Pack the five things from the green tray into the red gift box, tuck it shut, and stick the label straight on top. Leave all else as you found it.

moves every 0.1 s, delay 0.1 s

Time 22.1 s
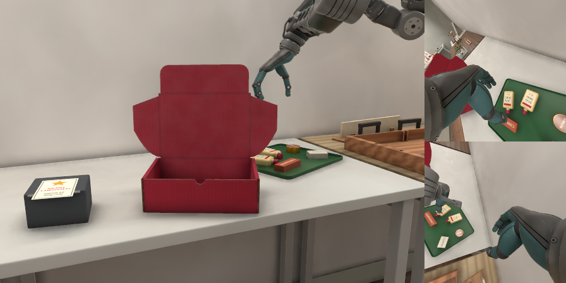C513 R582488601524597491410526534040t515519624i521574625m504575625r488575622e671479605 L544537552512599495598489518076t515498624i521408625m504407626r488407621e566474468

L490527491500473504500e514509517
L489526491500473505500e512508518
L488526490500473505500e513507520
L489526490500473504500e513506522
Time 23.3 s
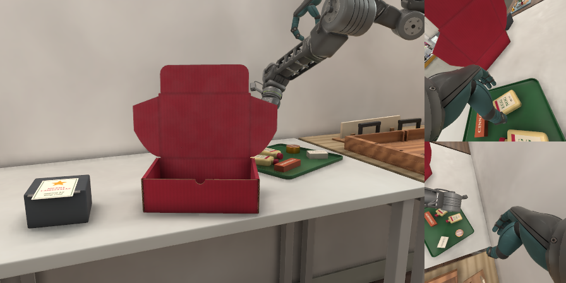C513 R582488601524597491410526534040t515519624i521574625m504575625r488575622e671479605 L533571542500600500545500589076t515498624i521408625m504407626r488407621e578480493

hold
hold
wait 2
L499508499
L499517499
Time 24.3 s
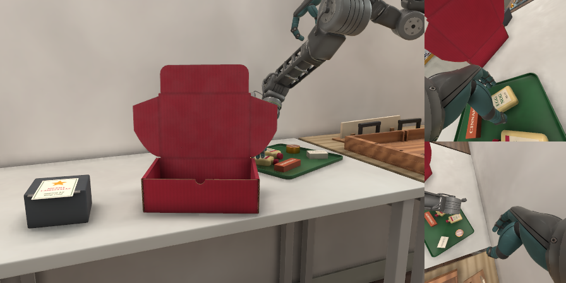C513 R582488601524597491410526534040t515519624i521574625m504575625r488575622e671479605 L533580542500600500545500589076t515498624i521408625m504407626r488407621e577480499

L499508500
L500503500
hold
L500500500t500494500i500506500m500505499r500506500
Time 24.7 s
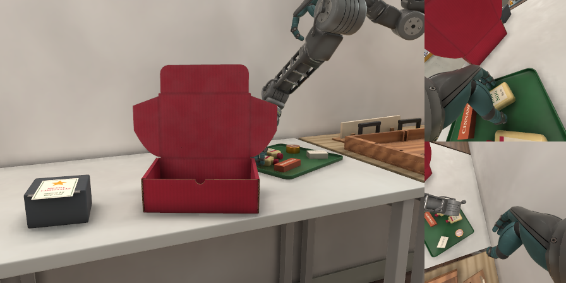C513 R582488602524597491410526534040t515519624i521574625m504575625r488575622e671479605 L533584542500600500545500589076t515498624i521408625m504407626r488407621e576479503

hold
Lt500494500i500506500m500505500r500506500
Lt500495500i500506500m500505500r500505500
Lt500495500i500506500m500505500r500505500
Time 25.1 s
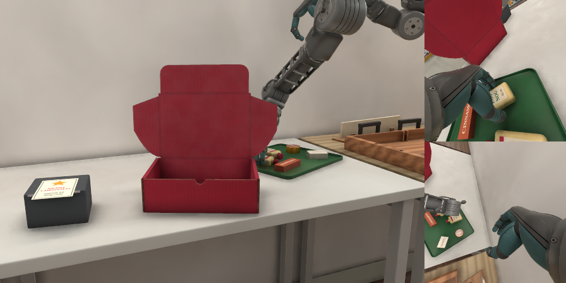C513 R582488602524597491410526534040t515519624i521574625m504575625r488575622e671479605 L533585542500600500545500589064t515492624i521414625m504413625r488413621e576479503

Lt500495500i500505500m500505500r500505500
Lt500496500i501505500m500505500r500505500
Lt500496500i501505500m500505500r500505500
Lt500496500i500505500m500505500r500505500
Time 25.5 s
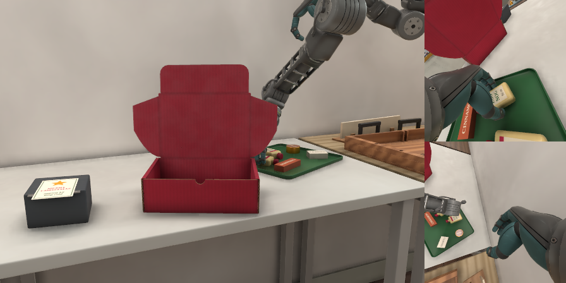C513 R582488602524597491410526534040t515519624i521574625m504575625r488575622e671479605 L533584542500600500545500589051t515487624i521421625m504419625r488420621e576479503

Lt500501500i500499500m500505500r500505500
Lm500505500r499500500
Lt500495500i500502500m500499500
Lt500488499i500506500m500499500r500501500
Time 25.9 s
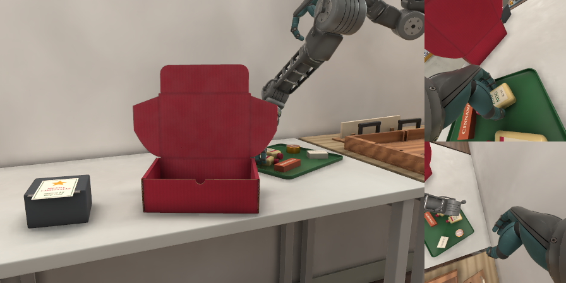C513 R582488602524597491410526534040t515519624i521574625m504575625r488575622e671479605 L533584542500600500545500589050t515488624i521421625m504424625r487423621e576479503

Lt501484498i500508499m500501499
L500499499t501487498m500504499
L500494499t500487498i499509499m500505499
L500487500
L500478500
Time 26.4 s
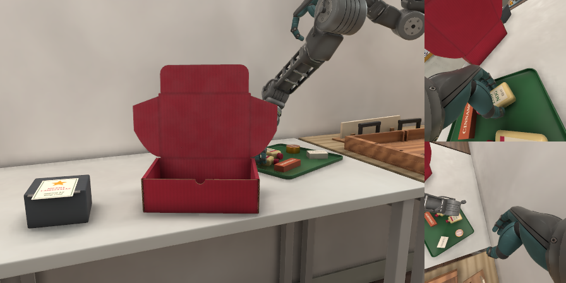C513 R582488602524597491410526534040t515519624i521574625m504575625r488575622e671479605 L533584542500600500545500589047t516485624i521423625m504423625r487423622e577479502

L500472500r500502500
L499475499e500501482
L499482500
L500490500r500502500
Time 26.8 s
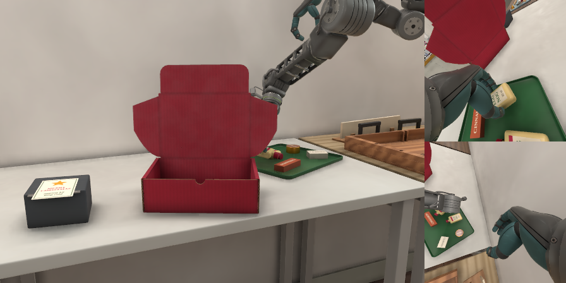C513 R582488602524597490410526534040t515519624i521574625m504575625r488575622e671479605 L533574542500600500545500589047t515485624i521423626m504423625r487424622e578480494

hold
hold
Lr500502500
hold
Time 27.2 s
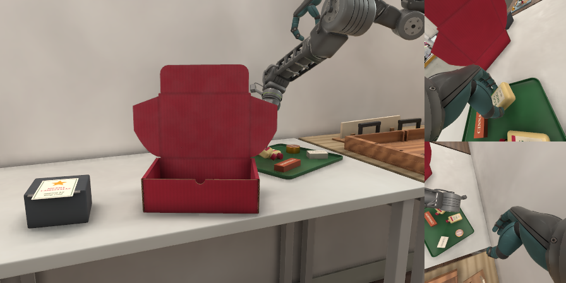C513 R582488602524597491410526534040t515519624i521574625m504575625r488575622e671479605 L533572542500600500545500589045t514484624i521423626m504425625r487426622e578480493

hold
L501492498500501500500t502488499r500502500
L504484494500502500500
L513484480500505500500
L523490467500508500500
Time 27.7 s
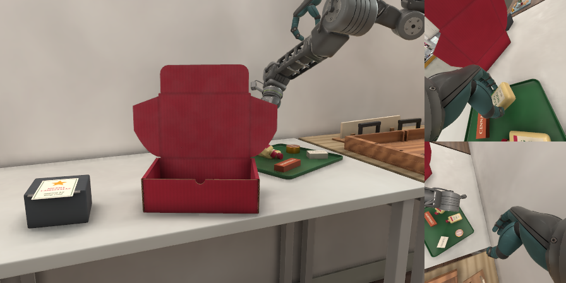C513 R582488602524597491410526534040t515519624i521574625m504575625r488575622e671479605 L533569541500600500546500589045t515484624i521423626m504425625r487429622e579480490

L531495457499510500500e514494446
L532497455500511500500e512489445
L532497455500512500500e511485446
L532497454500512500500e510482449
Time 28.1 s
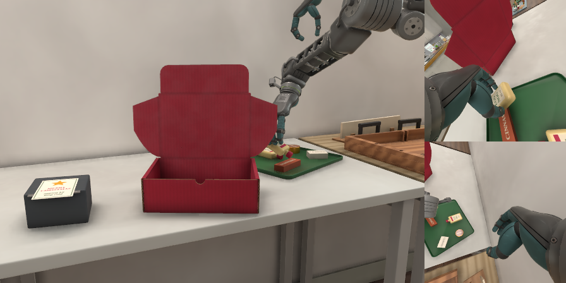C513 R582488602524597490410526534040t515519624i521574625m504575625r488575622e671479605 L545566526500600500558500582045t515484624i521423626m504425625r487429622e584478469

L533497455500511500500e508479453
L532497455500511500500e506476456
L531497455500512500500e503474458
L528497453500513500500e499472460
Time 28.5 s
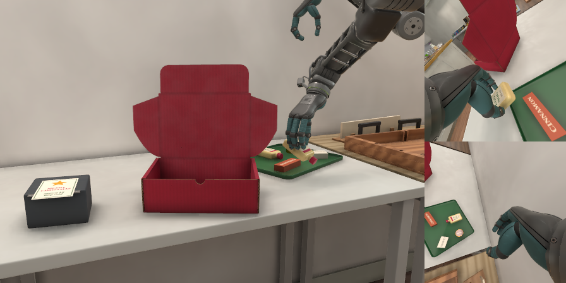C513 R582488602524597490410526534040t515519624i521574625m504575625r488575622e671479605 L558565507500600500570500571045t515484624i521423626m504425625r487429622e588469449

L521497450500514500500e492468461
L510496449500517500500
L490495453500519500500
L471495460500519500500
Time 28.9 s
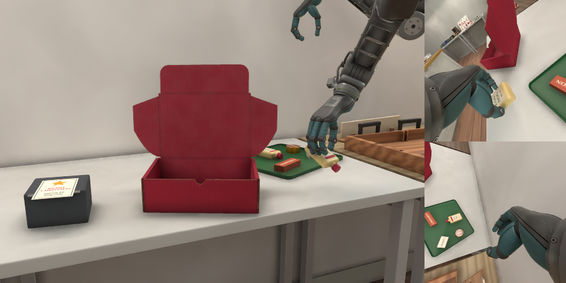C513 R582488602524597490410526534040t515519624i521574625m504575625r488575622e671479605 L567563487500600500584500555045t515484624i521423626m504425625r487429622e585456433

R499500500 L455495472499517500500
L448496482499514500500e461476493
L445496489500512500500e463479498
L445496491500512500500e467481501
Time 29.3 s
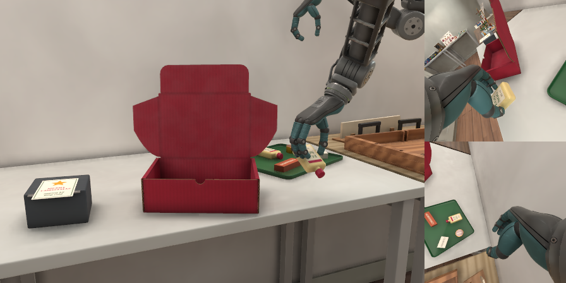C513 R582488602524597491410526534040t515519624i521574625m504575625r488575622e671479605 L552562475500600500595500532045t515484624i521423626m504425625r487429622e571444426

L445496492500512500500e472483502
L445497493500511500500e474485503
L445496493500511500500t500488498i500510498m500501500e476486504
L445496492500511500500e479488505
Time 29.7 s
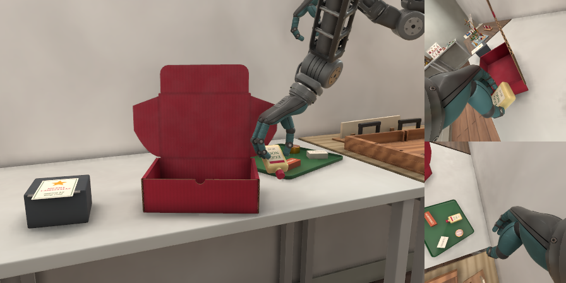C513 R582488602524597491410526534040t515519624i521574625m504575625r488575622e671479605 L529561471500600500599500516045t515484624i521423626m504425625r487429622e559437426

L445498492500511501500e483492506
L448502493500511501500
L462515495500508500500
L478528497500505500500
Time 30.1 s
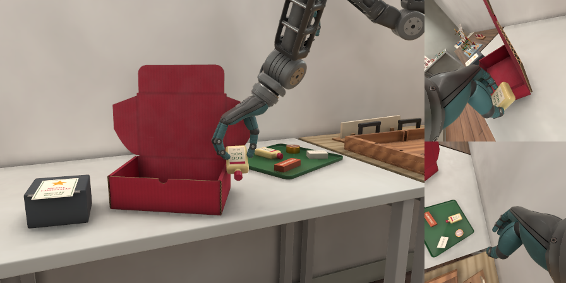C513 R582488602524597491410526534040t515519624i521574625m504575625r488575622e671479605 L507561468500600500600500500045t514484624i521423625m504425625r487429622e552434429

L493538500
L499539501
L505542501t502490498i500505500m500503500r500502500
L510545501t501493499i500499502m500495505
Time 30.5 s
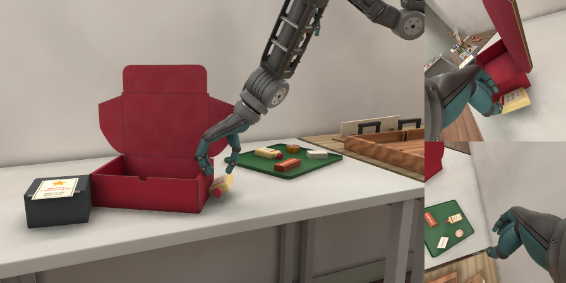C513 R582488601524597490410526534040t515519624i521574625m504575625r488575622e671479605 L499570467497600500600503496022t515474623i520437622m504437619r488431621e556445434

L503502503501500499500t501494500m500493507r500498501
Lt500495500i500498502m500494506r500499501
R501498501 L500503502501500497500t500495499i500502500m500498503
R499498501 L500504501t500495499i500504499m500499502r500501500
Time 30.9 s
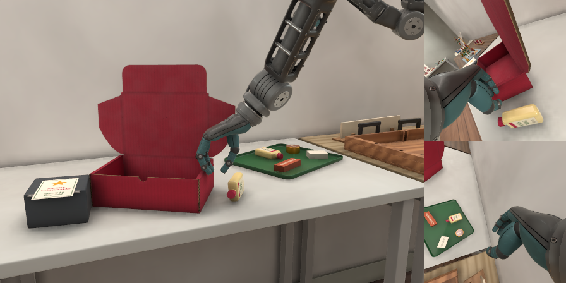C513 R582488602524597491410526534040t515519624i521574625m504575625r488575622e671479605 L498570467492600499600508496013t516466622i520438624m504438622r488433621e558446433

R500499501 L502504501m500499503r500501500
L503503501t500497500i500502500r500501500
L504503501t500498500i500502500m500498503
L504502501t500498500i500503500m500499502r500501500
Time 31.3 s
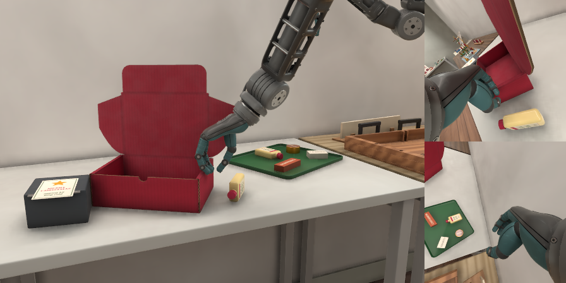C513 R582488602524597491410526534040t515519624i521574625m504575625r488575622e671479605 L497570467494600499600506496005t516461621i520442623m504441622r488434621e557446433

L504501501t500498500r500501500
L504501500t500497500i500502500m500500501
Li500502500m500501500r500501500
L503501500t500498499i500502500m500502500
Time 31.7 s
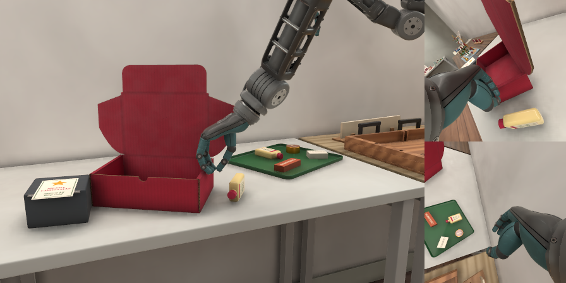C513 R582488602524597491410526534040t515519624i521574625m504575625r488575622e671479605 L498569467494600499600505496001t516458621i520445623m504441624r488436621e557445433

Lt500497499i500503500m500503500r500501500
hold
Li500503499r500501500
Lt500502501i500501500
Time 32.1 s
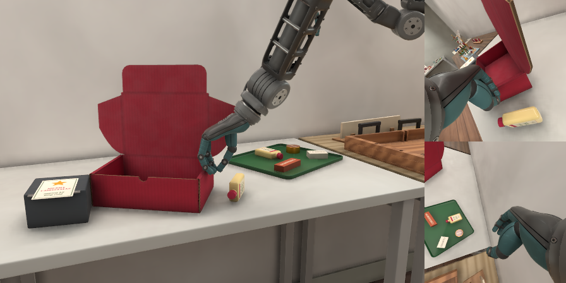C513 R582488602524597491410526534040t515519624i521574625m504575625r488575622e671479605 L499570468495600500600505496000t516458621i520446624m504444624r488437621e557445433

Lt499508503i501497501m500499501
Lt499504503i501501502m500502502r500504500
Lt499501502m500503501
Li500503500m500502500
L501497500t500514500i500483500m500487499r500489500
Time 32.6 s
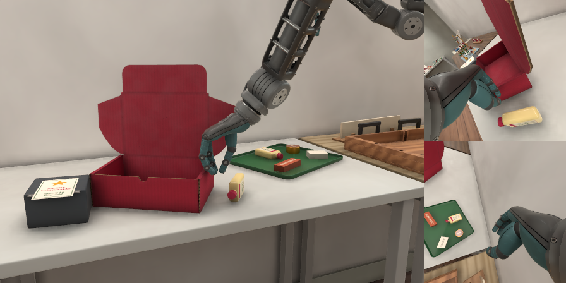C513 R582488602524597491410526534040t515519624i521574625m504575625r488575622e671479605 L499569468495600500600505496001t515462624i521446626m504446625r488441621e557445433

L503492500t500517500r500486500
L507492501500503499500i500484499m500485500r500489500
L512496504500506498500
L516501507500509498500
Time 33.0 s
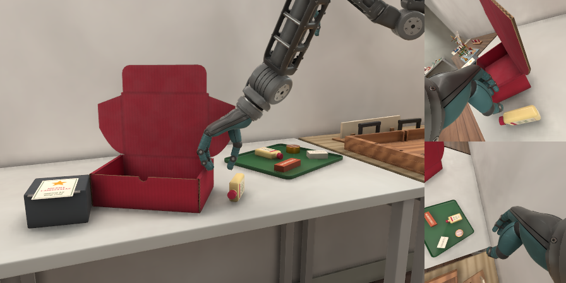C513 R582488602524597491410526534040t515519624i521574625m504575625r488575622e671479605 L501567468496600500600504493033t515477625i521429625m504430625r488428621e556442432

L518504509500510498500
L518506508500510497500
L518507508500510497500
L514510507500509498500
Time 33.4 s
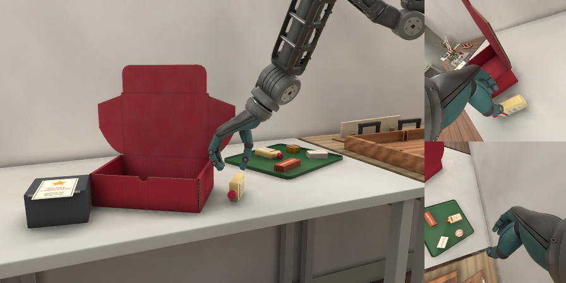C513 R582488602524597491410526534040t515519624i521574625m504575625r488575622e671479605 L508569471500600500598500479036t515479624i521428625m504428625r488427621e557442431

L509516505500506499500
L504520502e507517510
L501521501
L500520500
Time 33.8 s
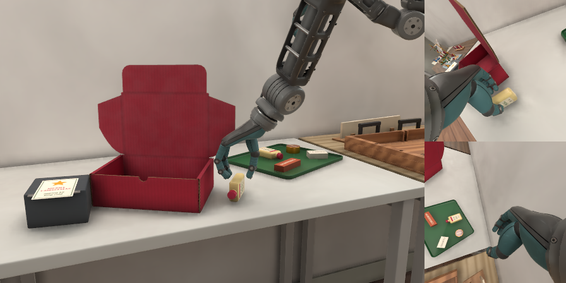C513 R582488602524597491410526534040t515519624i521574625m504575625r488575622e671479605 L511575473501600500596499472036t515479624i521428625m504428625r488427621e560446433

L501520500
L504514499
L505506499
L507500497
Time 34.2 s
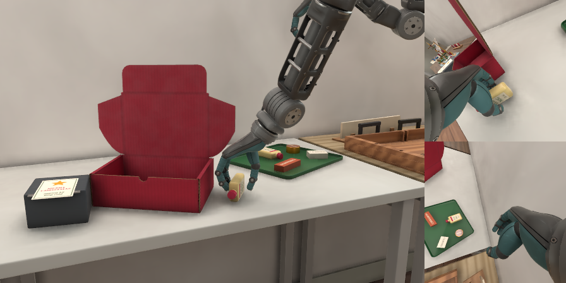C513 R582488602524597491410526534040t515519624i521574625m504575625r488575622e671479605 L512582473501600500596499472036t515479624i521427625m504427625r488427621e564453437

L508498497
L508497497i499501501
L508496498t500501500i499500501m500499500r500499500
L506499498t500502500i499499500r500498500
